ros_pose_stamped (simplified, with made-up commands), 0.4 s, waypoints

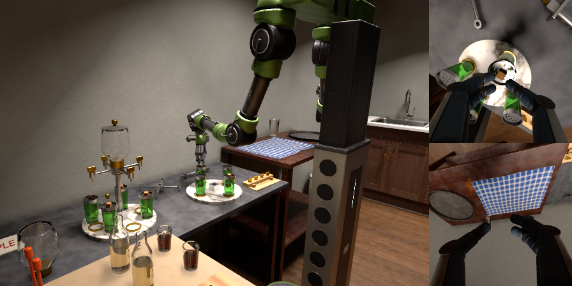R 305 -700 494, 50 -4 -87, 9 100 0, 34, tips 0 -26 146, 12 25 147, -12 25 146. L 562 93 153, -16 10 -98, 46 -87 -17, 15, tips 0 17 145, 12 -17 147, -12 -14 145. Base. Camera -514 1117 608, 67 -70 -23, -72 -70 2
right_pose: {position: {x: 0.3048, y: -0.7004, z: 0.4943}, orientation: {x: 0.042, y: 0.965, z: -0.011, w: 0.258}}
right_gripper: {position: 0.0341}
right_thumb: {thumb_x: 0.0000, thumb_y: -0.0262, thumb_z: 0.1455}
right_index: {index_x: 0.0115, index_y: 0.0249, index_z: 0.1469}
right_middle: {middle_x: -0.0115, middle_y: 0.0252, middle_z: 0.1464}
left_pose: {position: {x: 0.5619, y: 0.0927, z: 0.1529}, orientation: {x: -0.965, y: -0.245, z: 0.064, w: 0.070}}
left_gripper: {position: 0.0152}
left_thumb: {thumb_x: 0.0000, thumb_y: 0.0169, thumb_z: 0.1453}
left_index: {index_x: 0.0115, index_y: -0.0168, index_z: 0.1467}
left_middle: {middle_x: -0.0115, middle_y: -0.0141, middle_z: 0.1455}
base: {forward: 0.0000, left: 0.0000, turn_left: 0.000}

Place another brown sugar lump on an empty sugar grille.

right_pose: {position: {x: 0.3050, y: -0.7002, z: 0.4943}, orientation: {x: 0.042, y: 0.965, z: -0.012, w: 0.257}}
right_gripper: {position: 0.0344}
right_thumb: {thumb_x: 0.0000, thumb_y: -0.0268, thumb_z: 0.1449}
right_index: {index_x: 0.0115, index_y: 0.0251, index_z: 0.1472}
right_middle: {middle_x: -0.0115, middle_y: 0.0259, middle_z: 0.1465}
left_pose: {position: {x: 0.5621, y: 0.0920, z: 0.1566}, orientation: {x: -0.965, y: -0.245, z: 0.064, w: 0.070}}
left_gripper: {position: 0.0163}
left_thumb: {thumb_x: 0.0000, thumb_y: 0.0171, thumb_z: 0.1452}
left_index: {index_x: 0.0115, index_y: -0.0164, index_z: 0.1467}
left_middle: {middle_x: -0.0115, middle_y: -0.0161, middle_z: 0.1465}
base: {forward: 0.0001, left: 0.0000, turn_left: 0.000}
